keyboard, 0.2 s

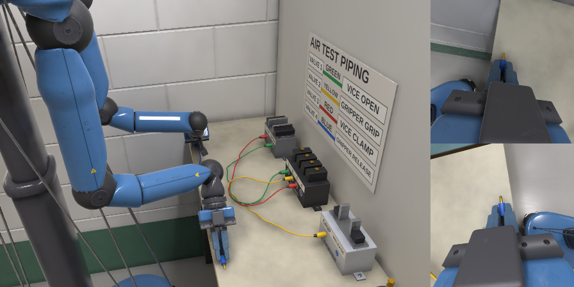R -19 750 691, 11 74 -66, -99 0 -16, 12. L -118 750 1299, -11 74 66, 99 0 16, 12. Base. Camera 770, -3 51 86, 100 5 0

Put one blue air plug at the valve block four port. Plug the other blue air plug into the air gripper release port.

R> d1 r6 q1 x12 L> d3 r9 s4 e1 x12
